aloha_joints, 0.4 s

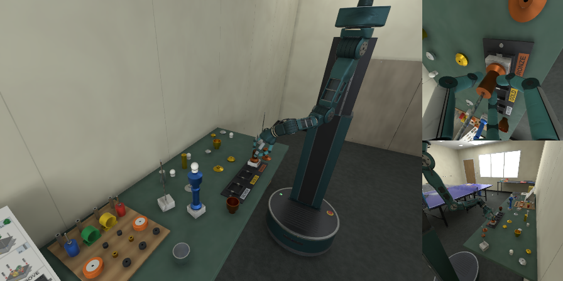R joints 27 9 84 -55 -78 -76, 409 -301 92, 22 -36 -91, 50 84 -21, 33, tips 0 -29 152, 15 9 148, -25 14 152. Torso joints 805. Base. Camera 1383 0 697, -75 -47 -47, -54 84 1
[0.467, 0.155, 1.465, -0.953, -1.360, -1.319, 0.22, 0.000, -0.029, 0.152, 0.015, 0.009, 0.148, -0.025, 0.014, 0.152, 0.805, 0.000, 0.000, 0.000]

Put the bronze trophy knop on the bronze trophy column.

[0.458, 0.138, 1.493, -0.953, -1.374, -1.322, 0.33, 0.000, -0.033, 0.153, 0.028, 0.017, 0.152, -0.029, 0.017, 0.153, 0.805, 0.000, 0.000, -0.001]
